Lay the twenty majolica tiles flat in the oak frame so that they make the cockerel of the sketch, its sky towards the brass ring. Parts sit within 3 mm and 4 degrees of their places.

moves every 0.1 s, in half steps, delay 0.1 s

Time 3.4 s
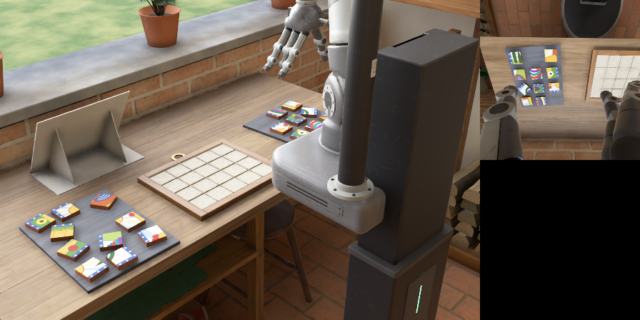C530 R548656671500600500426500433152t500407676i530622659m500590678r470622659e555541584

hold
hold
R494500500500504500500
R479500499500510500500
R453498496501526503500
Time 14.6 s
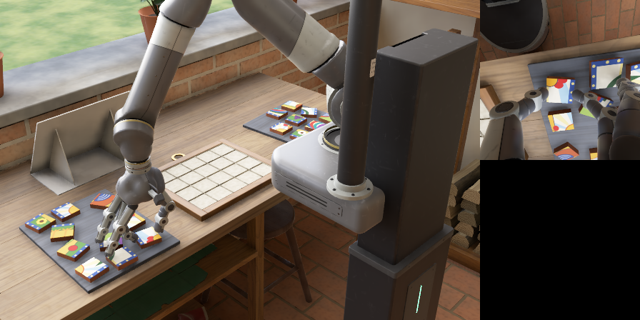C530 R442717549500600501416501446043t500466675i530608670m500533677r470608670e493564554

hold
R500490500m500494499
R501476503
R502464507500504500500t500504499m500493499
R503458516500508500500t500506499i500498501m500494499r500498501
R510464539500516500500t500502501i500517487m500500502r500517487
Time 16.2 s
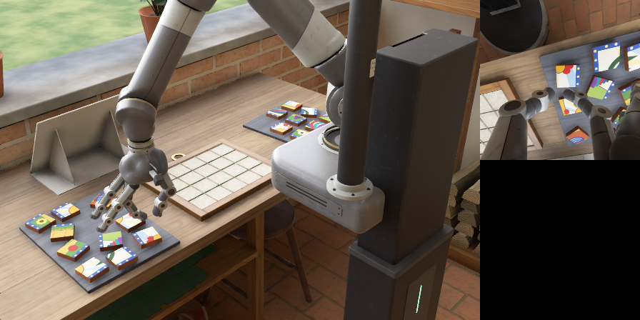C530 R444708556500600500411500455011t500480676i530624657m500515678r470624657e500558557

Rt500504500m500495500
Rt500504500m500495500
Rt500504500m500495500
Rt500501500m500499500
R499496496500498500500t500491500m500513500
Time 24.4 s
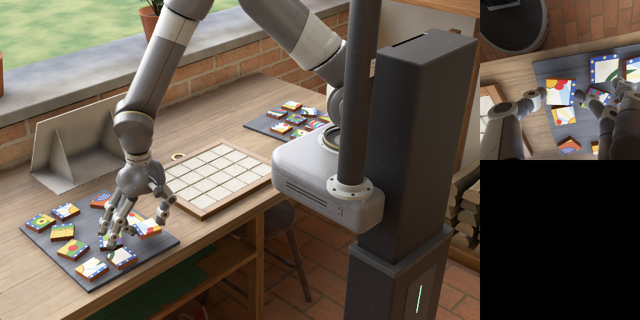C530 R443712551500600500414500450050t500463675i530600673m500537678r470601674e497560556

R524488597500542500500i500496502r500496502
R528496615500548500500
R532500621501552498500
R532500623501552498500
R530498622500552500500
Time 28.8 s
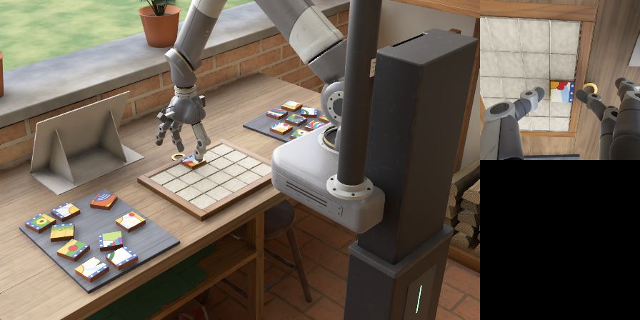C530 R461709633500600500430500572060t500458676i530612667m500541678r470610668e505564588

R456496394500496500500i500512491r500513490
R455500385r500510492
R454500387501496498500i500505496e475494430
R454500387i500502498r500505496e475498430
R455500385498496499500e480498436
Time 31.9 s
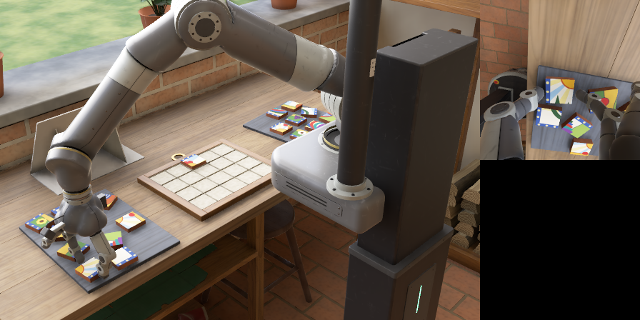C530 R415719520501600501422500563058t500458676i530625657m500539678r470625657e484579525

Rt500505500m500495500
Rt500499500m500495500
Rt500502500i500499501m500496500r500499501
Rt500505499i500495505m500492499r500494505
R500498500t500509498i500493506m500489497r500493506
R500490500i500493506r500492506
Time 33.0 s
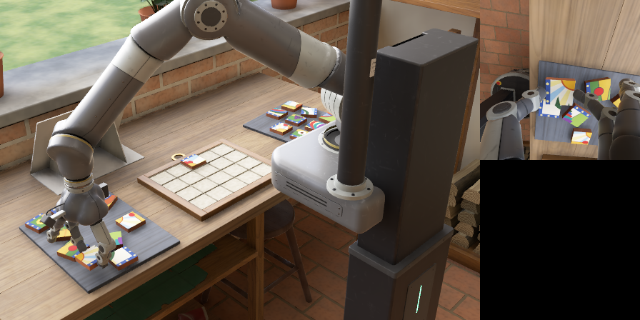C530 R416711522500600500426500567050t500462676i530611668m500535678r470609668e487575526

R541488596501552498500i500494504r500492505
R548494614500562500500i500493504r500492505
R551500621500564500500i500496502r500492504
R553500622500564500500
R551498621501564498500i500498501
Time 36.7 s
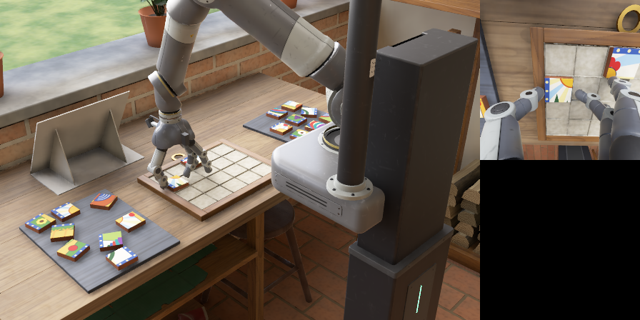C530 R454714610500600500572500570058t500458676i530596676m500539678r470594676e490567559

R488472454i500517490r500520489
R479482427i500516490r500520488
R469492400i500513491r500516489
R462498381i500511492r500511492
R461500373500502500500i500508494r500507494
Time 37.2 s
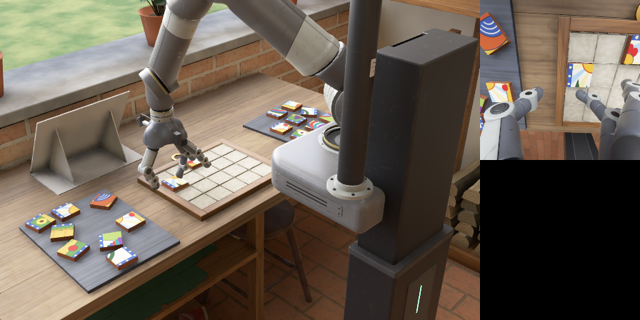C530 R448709591500600500572500570060t500457676i530617663m500541678r470620661e493564544

R464500371i500505496
R463500373i500503497r500503497
R461502373i500502498
R464506378
R466508385500502500500
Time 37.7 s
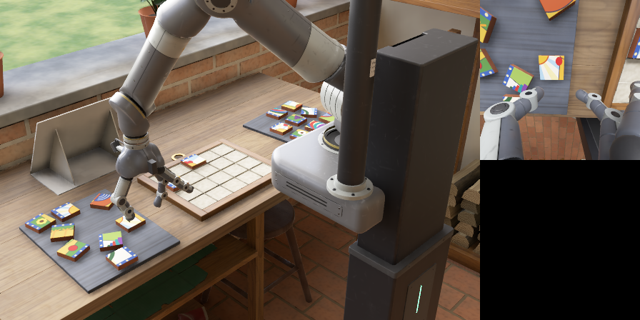C530 R439709559500600500572500569060t500457676i530624657m500541678r470622659e495565526

R469510399
R476512416
R483512439
R488510460
R493504478
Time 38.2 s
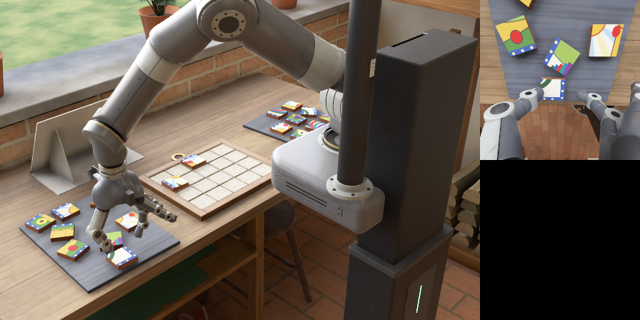C530 R431712533500600501573499568060t500457676i530624657m500541678r470622659e495571511

R497502490
hold
R500500500
hold
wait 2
R502512501
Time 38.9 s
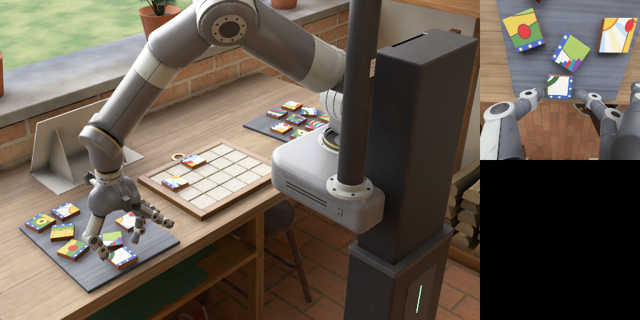C530 R430713530500600500573500568060t500457676i530624657m500541678r470622659e495572510

R503524499
R503528499
R500524500t500504500m500496500r500503497
R499516502t500505500m500495500
R500508500t500505500m500495500
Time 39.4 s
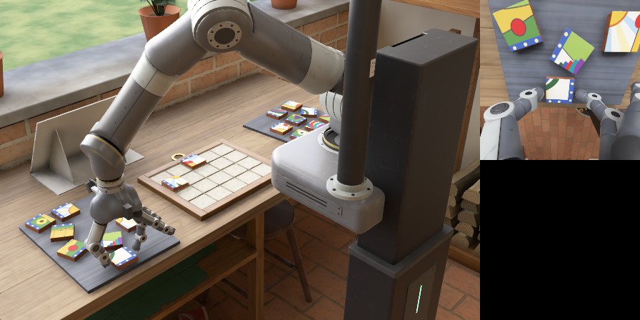C530 R430719530500600500573500568057t500458676i530624657m500539678r470622660e492576510

R500504500t500505500m500495500r500503497
R502502501t500501500m500498500
Rt500503499i500498502m500494499r500502498
Rt500506499i500494505m500489498r500498501
R500500500t500508498i500493506m500487497r500494505
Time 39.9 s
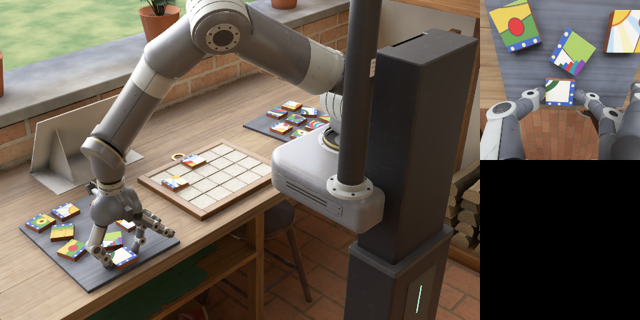C530 R430719530500600500573500568052t500461676i530624658m500536678r470620661e492576510

R500490500i500492506r500493505
R502476501t500509498i500492506r500495504
R504462506500498500500i500492506r500495503
R509456518500494500500i500492505r500494504
R517464544500486500500i500492505
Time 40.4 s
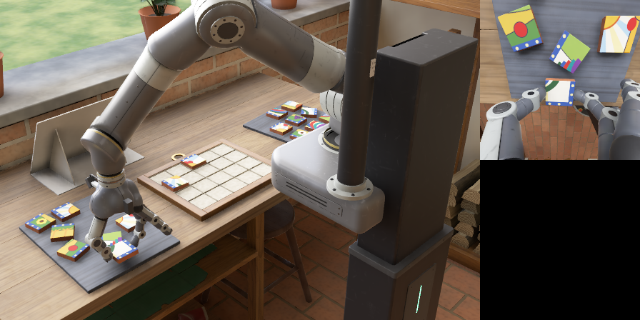C530 R431712531500600500571500570050t500462676i530610668m500535678r470609669e496571511

R528476571500476500500i500492505r500494503
R540488598499466497500i500492505
R548496614499462497500i500492504r500496502
R551500621500460500500i500494503r500494503
R553498622500458500500i500495502r500494503
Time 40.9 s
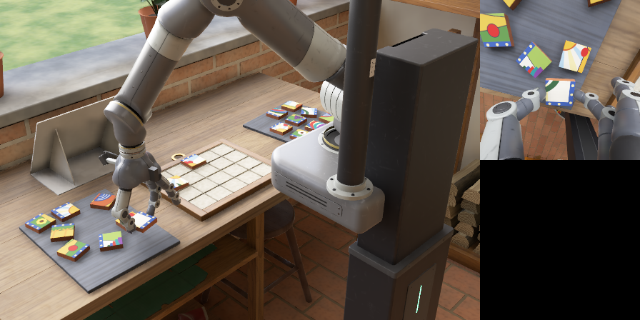C530 R441709555500600500549500587050t500462676i530599674m500535678r470602673e496563526

R551498621501458498500
R551500623501458498500i500497501r500496501
R551500623500458500500
R553498624500458500500
R553498622500458500500
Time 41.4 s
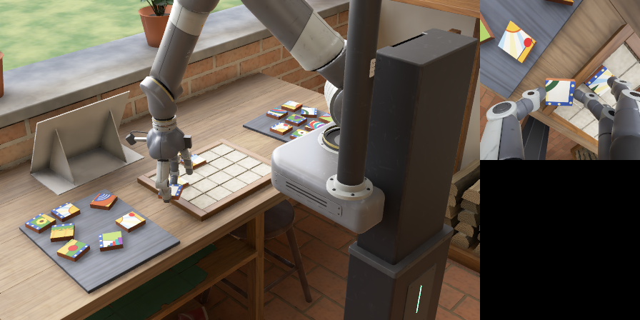C530 R455709589500600500510500599050t500462676i530595676m500535678r470595676e498558552

R551498621500458500500
R551498623501458498500
R551500623501458498500
R551500621500460500500
R551502621500460500500e530514578
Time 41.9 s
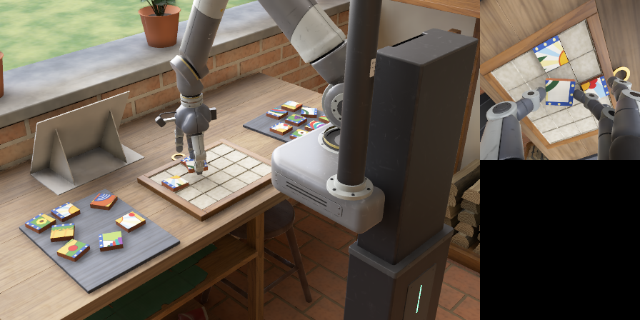C530 R470709623501600500469501595050t500462676i530595676m500535678r470595676e505559577

R550504619502460501500e527520575
R546510611502462501500e528522573
R541512596502466501500e525526568
R536514580500472500500e521526556
R525514557500480500500
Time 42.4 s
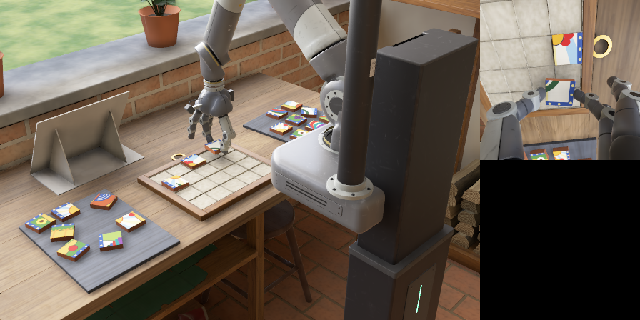C530 R483711653500600500438500578050t500462676i530595676m500535678r470595676e513564598

R516512539502486501500
R509506522
R505500510502498501500
R501500503
hold
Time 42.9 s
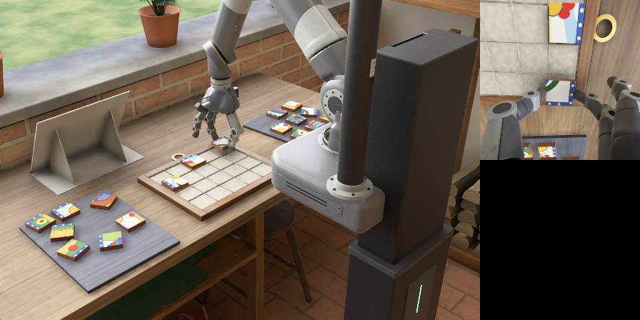C530 R486714661500600500431500572050t500462676i530595676m500535678r470595676e516568605

R500500500500500500500
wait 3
R498506499500498500500
R497514497500496500500
R499516497
R500512500t500506499m500491498
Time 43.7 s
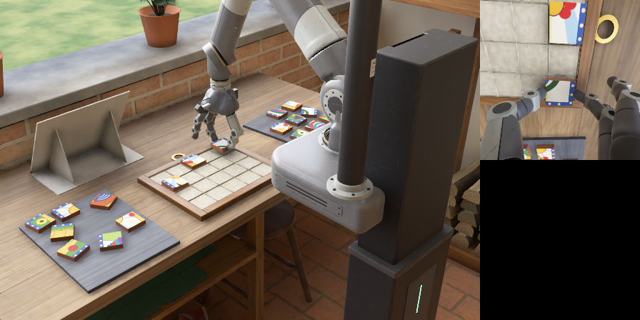C530 R486716660500600500429500571050t500462676i530595676m500535678r470595676e515570606

R500506500t500502500m500497500
R499504502t500499500m500501500
R494502504t500498500m500502500
R490500509t500497500m500504500
R490500509m500503500
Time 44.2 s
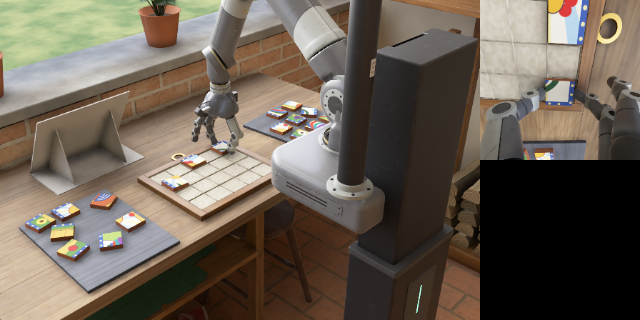C530 R485717661500600500429500571053t500460676i530595676m500536678r470595676e515570607

Ri500502499m500503500r500502499
hold
hold
hold
R501490498
R505478498t500500499m500501500
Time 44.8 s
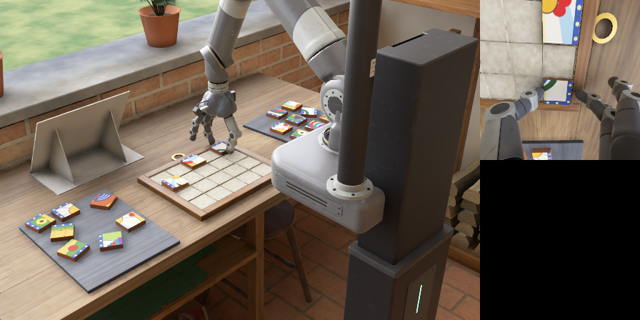C530 R484717662500600500429500571059t500457676i530596675m500540678r470596675e514571607

R511470499500502500500i500507497r500507497
R519466506500508500500t500499500i500517490m500501500r500514492
R543472517498518499500i500520488m500501500r500517490
R571482527498528499500i500519488r500515490
R600492536500540500500i500513491r500511492
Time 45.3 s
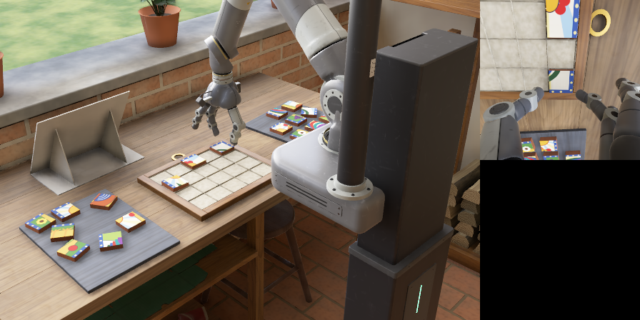C530 R492709664500600500437500577060t500457676i530614665m500541678r470611667e520565606

R616498544500548500500i500507494r500509494
R622500546500550500500i500504497r500506496
R624500547500550500500r500505496
R625500547500550500500
R625500547500550500500r500504496
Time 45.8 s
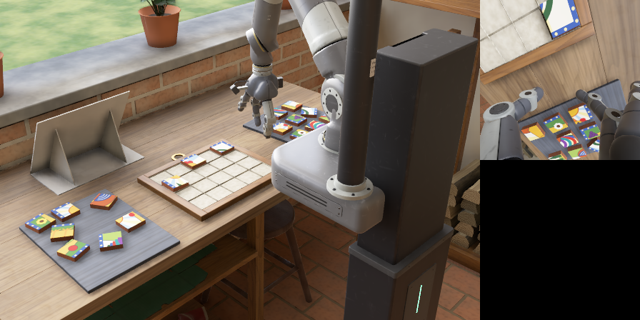C530 R524709676500600500478500598061t500457676i530624657m500541678r470621660e532565613

R624500547500550500500
R624500545500550500500
R624500545500550500500
R625500547501550498500
R620504545501548498500
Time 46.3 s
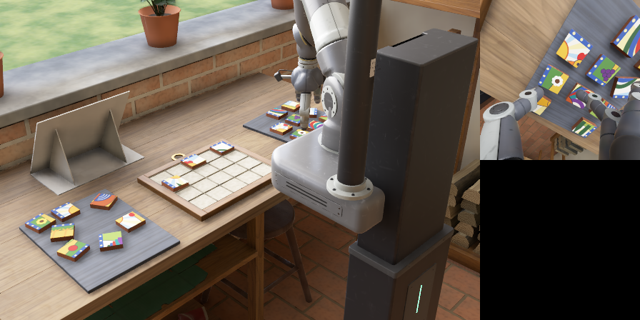C530 R556709688500600500522501598061t500457676i530624657m500541678r470622660e542569620

R612508543500546500500
R598510536502540501500
R583512530503532499500
R558510522503524499500
R540510514501516498500
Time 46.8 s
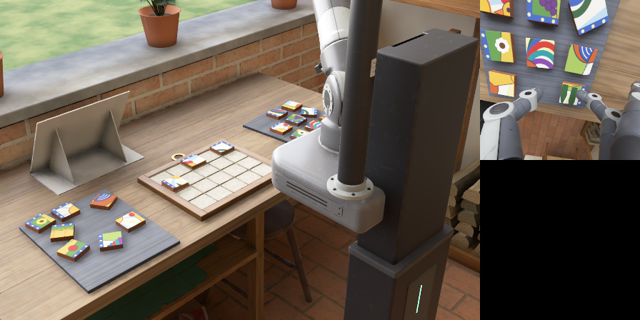C530 R585711698500600499559501581061t500457676i530624657m500541678r470622660e554579629

R523506508501508498500
R509502503502504501500
hold
R500500500
hold
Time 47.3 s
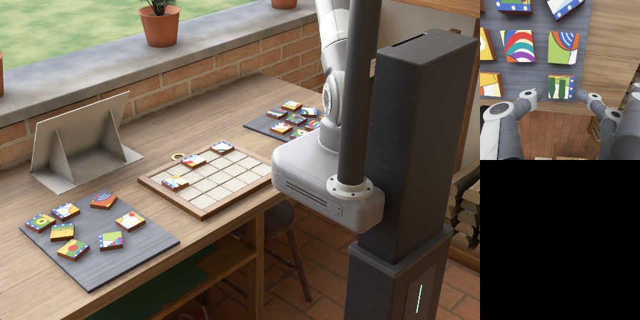C530 R591713700500600500566500575061t500457676i530624657m500541678r470622660e556582632

hold
hold
R502512501
R504524501
R504528501
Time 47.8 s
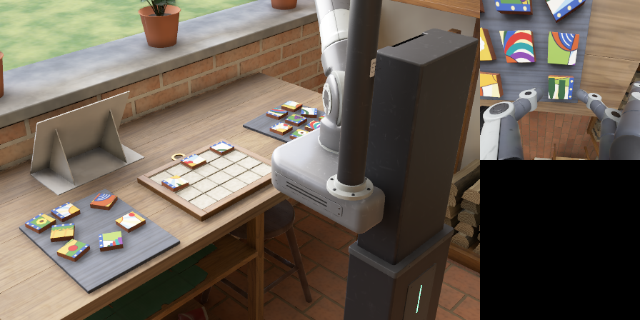C530 R591714701500600500566500575061t500457676i530624657m500541678r470622660e557582632

R502524501t500504500m500496500r500503497
R500516500t500505500m500495500
R500508500
R500504500t500505500m500495500
Rt500500501m500495500
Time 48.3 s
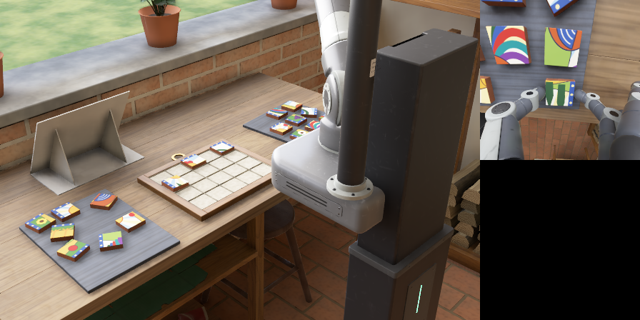C530 R592719701500600500566500575054t500460676i530624657m500537678r470621660e557586634

Rt500501500m500498500
Rt500504499i500498502m500494499r500502498
R500498500t500508498i500494506m500490497r500498502
R500490500t500508498i500493506m500488497r500494505
R500476500t500509498i500492506m500488497r500492506e487490494
R496462494500496500500i500492506r500492506e486478487
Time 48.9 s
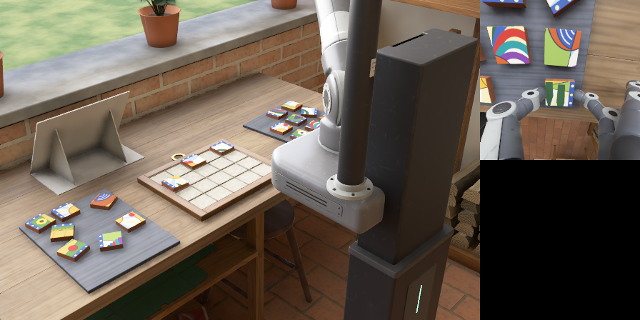C530 R592718701500600500566500575050t500461676i530619662m500535678r470617664e557585634

R485456488500490500500i500492506r500494504e490466480
R465462473500476500500i500492505r500495504e486456472
R443476455498462499500i500492505r500495503e481450464
R424488438499448497500i500492505r500495503
R409496426500436500500i500492505
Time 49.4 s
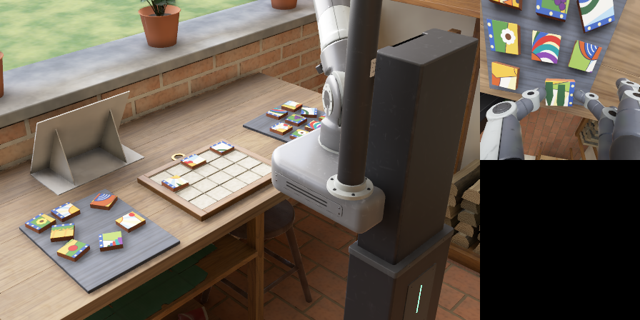C530 R580709691500600500541499591050t500462676i530605671m500535678r470606671e552572624

R404500423498432499500r500496502
R404500423498432499500
R402500422497434501500i500499500r500496502
R403498420497434501500r500496502
R405498421498432499500
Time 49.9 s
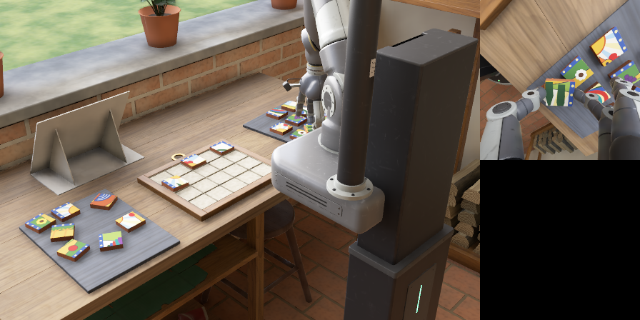C530 R555709672500600500483500599050t500462676i530599675m500535678r470601674e547562614

R404500423498434499500i500497501r500497501
R402500422498434499500
R404500423500434500500i500496501r500497501
R405500421499432502500i500497501r500497501
R404500423497432501500
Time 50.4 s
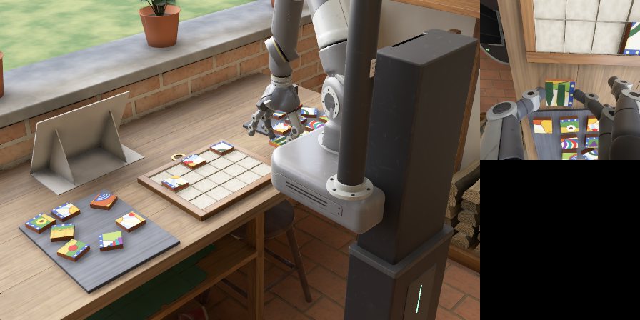C530 R525709648500600501422500562050t500462676i530595676m500535678r470596676e538553601

R402500422498434499500
R402500422498434499500
R403498420499434502500
R405500421499434502500
R404500423498432499500
